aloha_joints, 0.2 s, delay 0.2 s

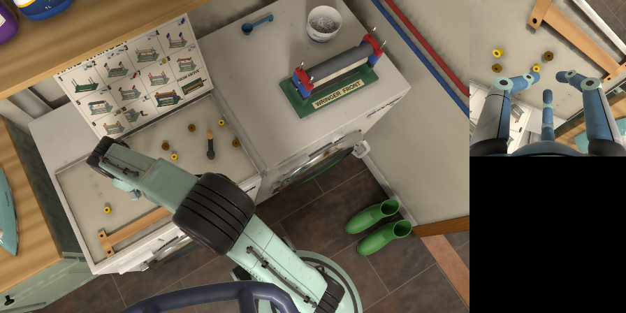R joints -26 29 95 -5 50 -64, 462 228 121, 0 -1 -100, -5 100 -1, 31, tips 0 -23 146, 20 12 147, -20 11 146. Torso joints 287. Base. Camera 126 104 1125, 25 -15 -96, -51 -86 0
[-0.458, 0.503, 1.657, -0.083, 0.873, -1.118, 0.22, 0.000, -0.023, 0.146, 0.020, 0.012, 0.147, -0.020, 0.011, 0.146, 0.287, 0.000, 0.000, 0.000]

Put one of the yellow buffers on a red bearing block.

[-0.600, 0.659, 1.473, -0.088, 0.906, -0.994, 0.22, 0.000, -0.023, 0.146, 0.020, 0.012, 0.146, -0.021, 0.011, 0.146, 0.287, 0.000, 0.000, 0.000]
